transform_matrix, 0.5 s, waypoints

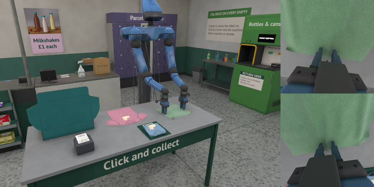R 559 -131 14, 0 -1 -100, 100 2 0, 27. L 555 105 14, 0 0 -100, -100 -2 0, 33. Base. Camera 1965 -1092 830, -84 42 -34, 44 90 -1
right matrix: -0.024 1.000 0.004 0.559 1.000 0.024 -0.005 -0.131 -0.005 0.004 -1.000 0.014; gripper: 0.027
left matrix: 0.021 -1.000 0.002 0.555 -1.000 -0.021 0.001 0.105 -0.001 -0.002 -1.000 0.014; gripper: 0.033
base: 0.000 0.000 0.000

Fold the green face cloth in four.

right matrix: -0.024 1.000 0.004 0.560 1.000 0.024 0.004 -0.131 0.003 0.004 -1.000 0.011; gripper: 0.021
left matrix: 0.021 -1.000 0.002 0.555 -1.000 -0.021 0.001 0.105 -0.001 -0.002 -1.000 0.012; gripper: 0.021
